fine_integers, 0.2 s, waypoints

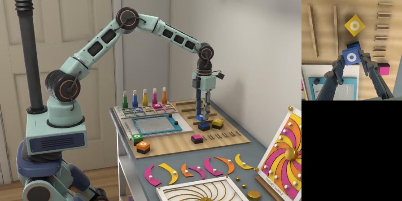R 625 20 86, 1 0 -100, 27 -96 0, 40. Base. Camera -2 -1375 747, 25 90 -37, 96 -27 0
62454,2018,8602,31100,4260,79,3962,0,0,0

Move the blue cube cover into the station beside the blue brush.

53994,11214,9444,31311,2814,42,3673,3,-2,-1
